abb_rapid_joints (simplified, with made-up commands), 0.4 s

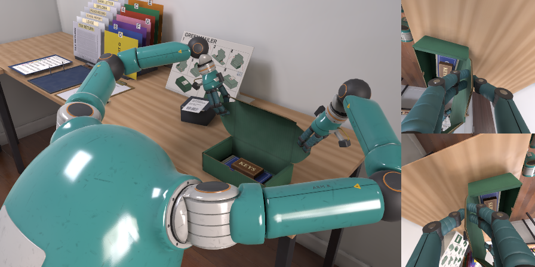R joints 105 72 -53 90 -72 81 58, 590 -168 923, 11 45 -88, -97 23 0, 0, tips 0 -10 145, 12 5 146, -12 7 146. L joints 112 71 -63 90 -69 77 58, 593 151 925, 10 -45 -89, 97 22 0, 0, tips 0 9 145, 12 -4 146, -12 -7 146. Torso joints 337. Base. Camera -267 -552 1487, 62 60 -51, 69 -72 0
T_ROB_R: MoveAbsJ [104.7,71.7,-53.4,90.5,-72.4,80.9,58.1], v10, fine, tool0;
T_ROB_R: g_MoveTo 0.0;
T_ROB_R: Set_thumb [0.0,-10.1,145.5];
T_ROB_R: Set_index [11.5,4.5,146.2];
T_ROB_R: Set_middle [-11.5,7.2,146.4];
T_ROB_L: MoveAbsJ [112.0,71.5,-63.4,89.8,-69.0,76.7,57.8], v10, fine, tool0;
T_ROB_L: g_MoveTo 0.0;
T_ROB_L: Set_thumb [0.0,8.9,145.2];
T_ROB_L: Set_index [11.5,-4.4,146.5];
T_ROB_L: Set_middle [-11.5,-6.8,146.2];
Set_torso [337.1];
Set_base [0.0,0.0,0.0];

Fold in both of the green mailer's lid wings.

T_ROB_R: MoveAbsJ [106.4,77.4,-56.4,109.9,-86.3,73.3,103.5], v200, fine, tool0;
T_ROB_R: Set_thumb [0.0,10.9,133.5];
T_ROB_R: Set_index [11.5,-10.7,138.5];
T_ROB_R: Set_middle [-11.5,-7.8,138.4];
T_ROB_L: MoveAbsJ [117.4,77.2,-70.0,109.3,-84.0,67.8,104.6], v200, fine, tool0;
T_ROB_L: g_MoveTo 0.5;
T_ROB_L: Set_thumb [0.0,-10.3,134.8];
T_ROB_L: Set_index [11.5,11.8,138.1];
T_ROB_L: Set_middle [-11.5,9.3,138.6];
Set_base [-0.1,0.0,0.0];
